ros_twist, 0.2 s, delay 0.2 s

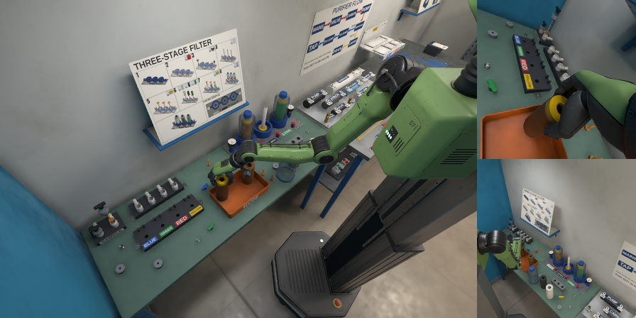R 581 -180 125, 0 0 -100, 100 -7 0, 48, tips 15 14 124, 24 77 125, 6 78 126, -11 43 56. Base. Camera 556 424 1010, -4 -64 -77, -100 3 3

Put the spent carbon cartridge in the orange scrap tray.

twist: {linear: {x: 0.000, y: 0.004, z: -0.008}, angular: {x: 0.00, y: 0.00, z: 0.00}}
gripper: {position: 0.034}
thumb: {thumb_x: 0.000, thumb_y: 0.000, thumb_z: 0.000}
index: {index_x: 0.000, index_y: 0.000, index_z: 0.000}
middle: {middle_x: 0.000, middle_y: 0.000, middle_z: 0.000}
ring: {ring_x: 0.000, ring_y: 0.000, ring_z: 0.000}
cmd_vel: {linear: {x: 0.000, y: 0.000}, angular: {z: 0.00}}
